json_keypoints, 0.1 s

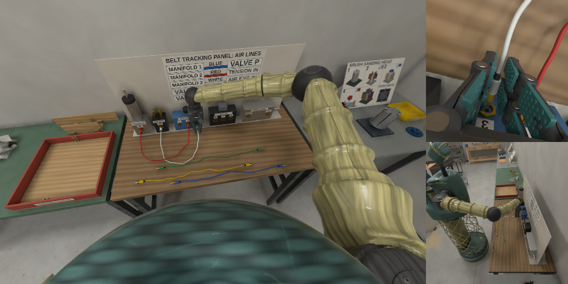R 768 57 65, 1 0 -100, -11 99 0, 13. Base. Head -3 53. Camera 125 -4 778, 60 -3 -80, -5 -100 0
{"arm": {"points": [767.2, 57.6, 184.9, 770.1, 40.7, 64.9, 766.5, 73.9, 64.8]}, "base": [0.0, 0.0, 0.000], "head": [-0.049, 0.924]}

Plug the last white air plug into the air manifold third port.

{"arm": {"points": [772.8, 59.1, 185.4, 775.2, 48.9, 65.5, 773.1, 68.8, 65.4]}}
